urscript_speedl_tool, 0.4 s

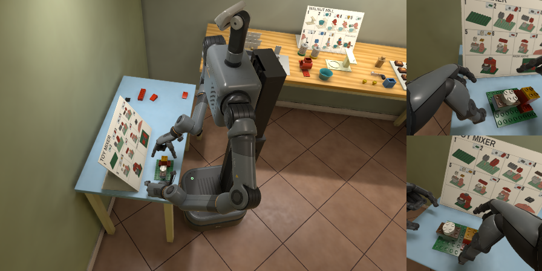R -115 1228 821, 2 93 -37, -99 7 13, 69, tips 17 -11 122, 29 105 124, 6 44 75, -13 40 67. L -137 1263 670, 4 76 64, 99 -12 8, 45, tips 17 -4 122, 27 -88 123, 6 -44 75, -13 -40 67. Base. Camera 1328, 6 79 62, 100 -7 0

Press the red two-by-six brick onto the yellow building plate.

speedl(in_tool([-0.067, 0.031, -0.112, -0.02, 0.02, 0.02]), a=5) # right
rq_move(144) # right
set_thumb([0.000, 0.033, -0.002]) # right
set_index([-0.006, -0.039, -0.002]) # right
set_middle([0.000, 0.000, 0.000]) # right
set_ring([0.000, 0.000, 0.000]) # right
speedl(in_tool([0.000, 0.000, 0.000, 0.00, 0.00, 0.00]), a=5) # left
rq_move(134) # left
set_thumb([0.000, 0.000, 0.000]) # left
set_index([0.000, 0.000, 0.000]) # left
set_middle([0.000, 0.000, 0.000]) # left
set_ring([0.000, 0.000, 0.000]) # left
set_base([0.000, 0.000, 0.000])
